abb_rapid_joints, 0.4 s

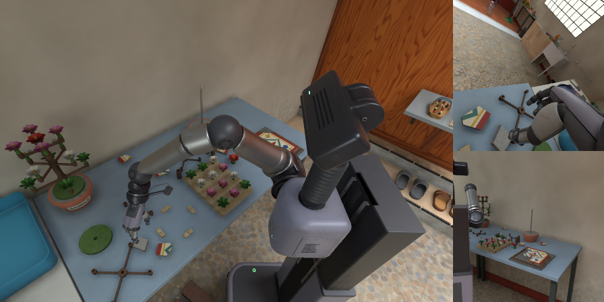R joints 137 -8 0 86 54 -52 -102, 532 -17 141, -6 1 -100, 29 96 -1, 34, tips 12 7 104, 13 71 105, 5 37 62, -8 34 55. Torso joints 725. Base. Camera 297 350 867, -4 -72 -69, -100 0 5
MoveAbsJ [136.7,-7.7,0.1,85.7,54.3,-52.5,-101.6], vmax, fine, tool0;
g_MoveTo 34.5;
Set_thumb [12.3,7.0,104.5];
Set_index [12.8,71.5,105.3];
Set_middle [5.1,36.6,62.2];
Set_ring [-8.1,33.8,55.0];
Set_torso [724.9];
Set_base [0.0,0.0,0.0];

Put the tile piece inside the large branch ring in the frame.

MoveAbsJ [142.2,4.9,15.7,106.6,72.9,-10.6,-138.6], vmax, fine, tool0;
g_MoveTo 34.9;
Set_thumb [12.4,6.4,104.4];
Set_index [12.8,71.8,105.3];
Set_middle [4.7,37.0,62.1];
Set_ring [-8.1,33.8,55.5];
Set_base [0.1,0.0,0.0];
